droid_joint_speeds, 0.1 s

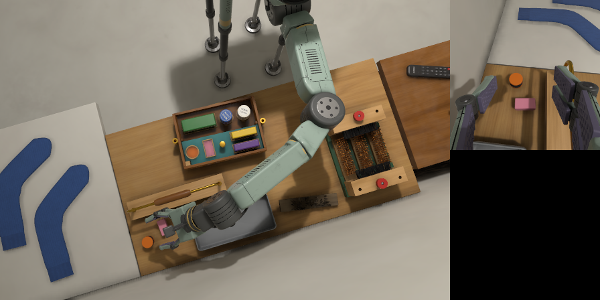R joints 3 100 81 69 70 53 18, 723 -564 971, 3 -76 -65, -100 -4 0, 70. Torso joints 571. Base. Camera 665 -353 1923, -10 4 -99, 34 94 0

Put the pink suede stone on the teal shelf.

[0.04, 0.03, 0.04, -0.03, 0.02, 0.05, -0.01, 0.50, 0.000, 0.000, 0.000, 0.00]
